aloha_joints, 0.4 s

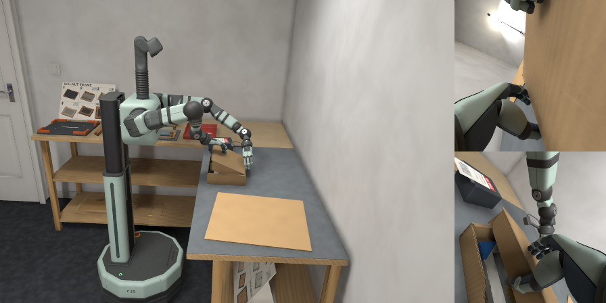R joints 113 20 61 128 44 45 -22, 453 4 114, 23 12 -96, 85 46 26, 58, tips 12 5 104, 17 76 105, 4 76 105, -11 75 102. L joints 93 6 32 47 -25 -40 -84, 624 -9 44, 20 -23 -95, 6 97 -22, 50, tips 12 -8 104, 20 -70 105, 5 -70 105, -9 -34 56. Torso joints 741. Base. Camera 470 -1703 831, 2 92 -38, 100 0 5
[1.632, 0.103, 0.552, 0.822, -0.436, -0.690, -1.467, 0.62, 0.012, -0.008, 0.104, 0.020, -0.070, 0.105, 0.005, -0.070, 0.105, -0.009, -0.034, 0.056, 1.980, 0.357, 1.056, 2.236, 0.759, 0.786, -0.382, 0.72, 0.012, 0.005, 0.104, 0.017, 0.076, 0.105, 0.004, 0.076, 0.105, -0.011, 0.075, 0.102, 0.741, 0.000, 0.000, 0.000]

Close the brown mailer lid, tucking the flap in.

[1.633, 0.103, 0.550, 0.825, -0.438, -0.695, -1.469, 0.62, 0.012, -0.008, 0.104, 0.022, -0.070, 0.105, 0.005, -0.070, 0.105, -0.009, -0.034, 0.056, 1.946, 0.364, 1.054, 2.227, 0.740, 0.815, -0.422, 0.54, 0.008, 0.011, 0.104, 0.017, 0.075, 0.105, 0.004, 0.075, 0.105, -0.011, 0.075, 0.102, 0.740, 0.000, 0.000, 0.000]
